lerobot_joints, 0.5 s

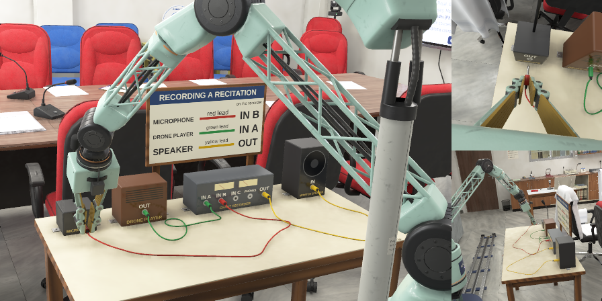R joints -39 45 94 -32 27 65, 811 522 66, 39 0 -92, 1 -100 0, 13. Torso joints 21. Base. Camera -739 888 780, 85 -44 -29, -44 -90 5
{"j1.pos": -38.7, "j2.pos": 44.6, "j3.pos": 93.9, "j4.pos": -31.9, "j5.pos": 26.9, "j6.pos": 64.8, "grip.pos": 8, "t1.pos": 20.6, "forward.pos": 0.0, "left.pos": 0.0, "turn_left.pos": 0.0}

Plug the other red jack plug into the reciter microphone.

{"j1.pos": -38.3, "j2.pos": 45.0, "j3.pos": 93.8, "j4.pos": -32.4, "j5.pos": 26.0, "j6.pos": 64.8, "grip.pos": 0, "t1.pos": 20.7, "forward.pos": 0.0, "left.pos": 0.0, "turn_left.pos": 0.0}
